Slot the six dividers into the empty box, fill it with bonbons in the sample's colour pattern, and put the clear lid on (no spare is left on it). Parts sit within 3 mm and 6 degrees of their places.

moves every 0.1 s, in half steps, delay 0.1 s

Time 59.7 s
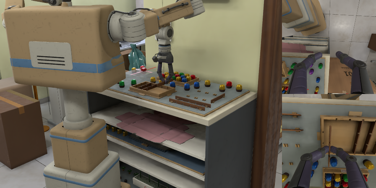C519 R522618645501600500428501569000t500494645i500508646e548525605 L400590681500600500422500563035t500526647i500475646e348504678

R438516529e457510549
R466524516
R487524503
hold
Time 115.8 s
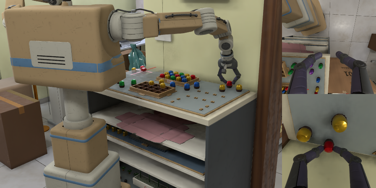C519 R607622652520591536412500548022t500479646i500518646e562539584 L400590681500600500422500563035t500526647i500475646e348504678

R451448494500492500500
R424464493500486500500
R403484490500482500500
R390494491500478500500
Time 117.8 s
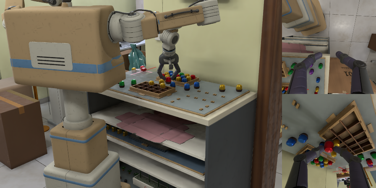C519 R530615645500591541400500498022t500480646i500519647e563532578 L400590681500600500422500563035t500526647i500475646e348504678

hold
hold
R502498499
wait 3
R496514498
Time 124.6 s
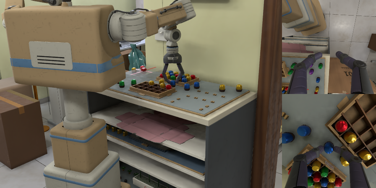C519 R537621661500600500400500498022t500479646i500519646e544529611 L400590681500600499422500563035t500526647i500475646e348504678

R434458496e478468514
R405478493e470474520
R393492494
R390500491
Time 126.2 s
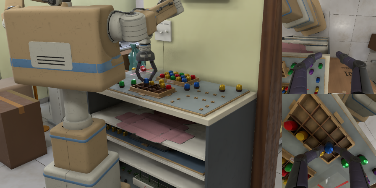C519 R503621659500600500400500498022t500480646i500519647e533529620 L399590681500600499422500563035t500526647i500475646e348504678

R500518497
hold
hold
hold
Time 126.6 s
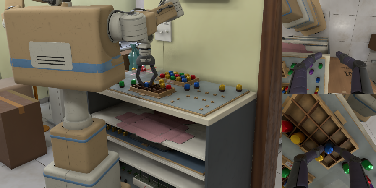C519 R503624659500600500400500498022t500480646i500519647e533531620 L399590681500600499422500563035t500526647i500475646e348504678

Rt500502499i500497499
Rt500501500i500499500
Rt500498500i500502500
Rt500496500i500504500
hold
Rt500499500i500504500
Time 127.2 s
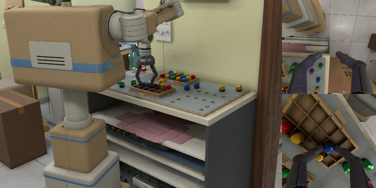C519 R503624659500600500400500498030t500476646i500523647e533531620 L399590681500600499422500563035t500526647i500475646e348504678

Ri500502500
hold
R500488497i500500499
R500468497
R507460496
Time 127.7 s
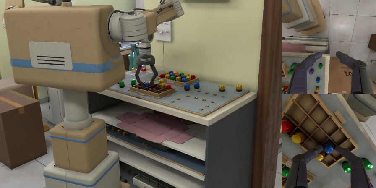C519 R503622659500600500400500498031t500476646i500524647e533529620 L399590681500600499422500563035t500526647i500475646e348504678

R520468496500502500500
R547482494500504500500
R579490494500506500500e532490473
R601496493500506500500e538494468
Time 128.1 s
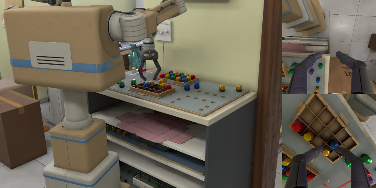C519 R512618658500600500400500501031t500476646i500524646e538526615 L399590681500600499422500563035t500526647i500475646e348504678

R609498492500506500500e537496466
R610498491500506500500
R613498491500506500500
R614496493502506499500
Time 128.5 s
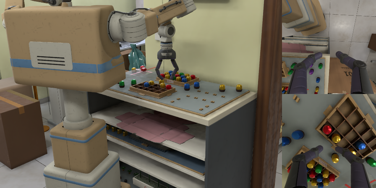C519 R536618657499600500400499505031t500476646i500524646e545526608 L400590681500600500422500563035t500526647i500475646e348504678

R610498491502506499500
R610498491500508497500
R604498493
R586498496500504497500
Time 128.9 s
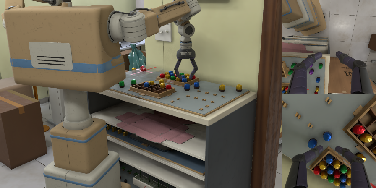C519 R558618656499600500400499509031t500476646i500524646e548528606 L400590681500600500422500563035t500526647i500475646e348504678

R564498496502504499500
R537498495
R515496496
hold
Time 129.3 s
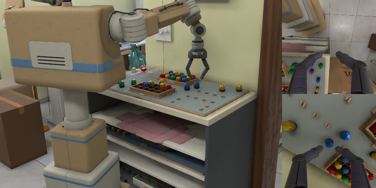C519 R568618656499600500401499511031t500476646i500524646e547530607 L400590681500600500422500563035t500526647i500475646e348504678

hold
hold
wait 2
R495498497
hold
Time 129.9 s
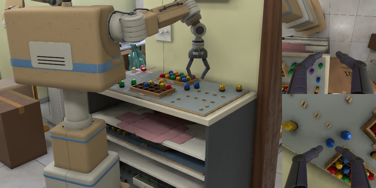C519 R568618656500600500401500511031t500476646i500524646e547530607 L400590681500600500422500563035t500526647i500475646e348504678

hold
hold
R496514495t500498500i500502500
R495530497
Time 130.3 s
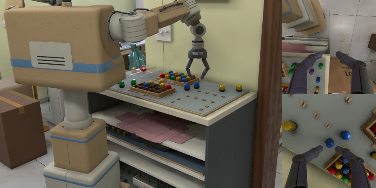C519 R567619656500600500401500511032t500476646i500524646e547530607 L400590681500600500422500563035t500526647i500475646e348504678

R496536498t500498500i500501500
R497528500
R497516497
hold
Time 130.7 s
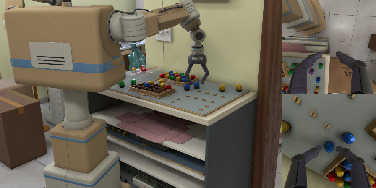C519 R567625656500600500401500511035t500474646i500525646e547534608 L400590681500600500422500563035t500526647i500475646e348504678

R498498494500502500500
hold
R497498497
hold
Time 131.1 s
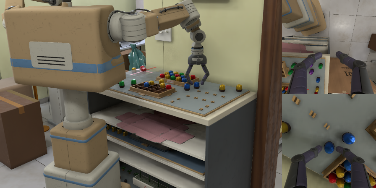C519 R567626656500600500401500512035t500474646i500525646e547535608 L400590681500600500422500563035t500526647i500475646e348504678

hold
Rt500505500i500495500
hold
Rt500505500
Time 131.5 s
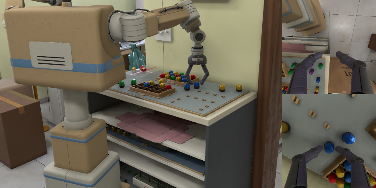C519 R567626656500600500401500512028t500478646i500522646e547535608 L400590681500600500422500563035t500526647i500475646e348504678

Rt500505500i500495500
Rt500505500
Rt500502499i500497499
Rt500504498i500493498
hold
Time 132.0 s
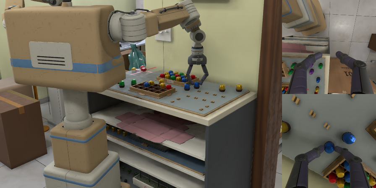C519 R567626656500600500401500512023t500480646i500520647e547535608 L400590681500600500422500563035t500526647i500475646e348504678

R497492497t500505499i500493498
R497474497i500493498
R493454495
R478444492500498500500
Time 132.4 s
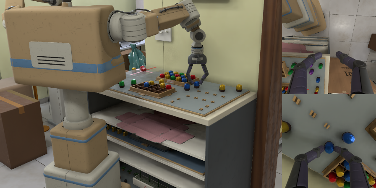C519 R567623656500600500401500512022t500481646i500520647e547532607 L400590681500600500422500563035t500526647i500475646e348504678

R458448488500496500500
R431464483500494500500
R408482478498494501500
R400494477498492501500
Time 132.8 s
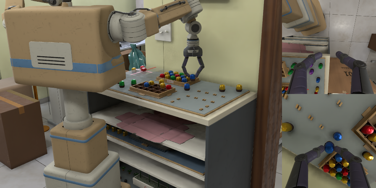C519 R557614654500600501400500509022t500481646i500520647e550526602 L400590681500600499422500563035t500526647i500475646e348504678

R397498477498492501500
R393500478500492500500e494490505
R394500477500492500500e484486516
R400500477498492501500e481488521
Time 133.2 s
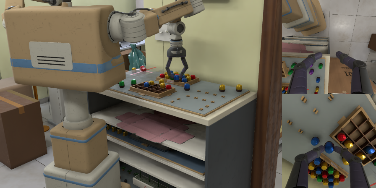C519 R536614650501600501400501503022t500481646i500520647e550523602 L400590681500600499422500563035t500526647i500475646e348504678

R410500479498494501500
R429498484500496503500
R450498487500496503500
R475498492
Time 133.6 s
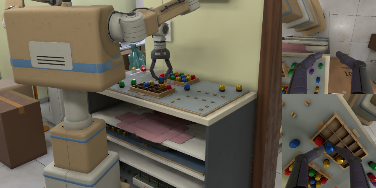C519 R519614646500600500400500499022t500481646i500520647e547523606 L399590681500600499422500563035t500526647i500475646e348504678

hold
hold
R500498497
hold
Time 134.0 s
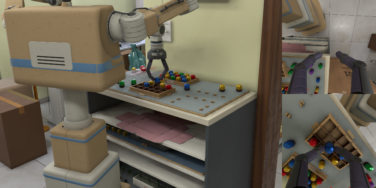C519 R517614646500600500400500498022t500481646i500520647e546523606 L400590681500600500422500563035t500526647i500475646e348504678

hold
hold
R502498499
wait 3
R500516497
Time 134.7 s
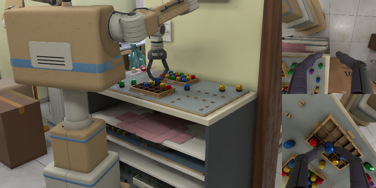C519 R517615646500600500400500498022t500481646i500520647e546523606 L400590681500600500422500563035t500526647i500475646e348504678

R500532497
R499538498
R499534498
R499526496
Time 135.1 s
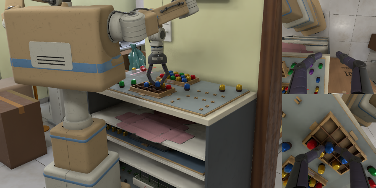C519 R517622646500600500400500498022t500481646i500520647e546528608 L400590681500600499422500563035t500526647i500475646e348504678

R499516496
R500508497
hold
hold
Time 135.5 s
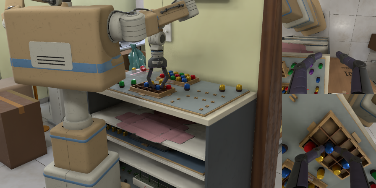C519 R517625646500600500400500498022t500481646i500520647e546530608 L400590681500600500422500563035t500526647i500475646e348504678

hold
Rt500502499i500496499
Rt500499500i500499500
Rt500498500i500502500
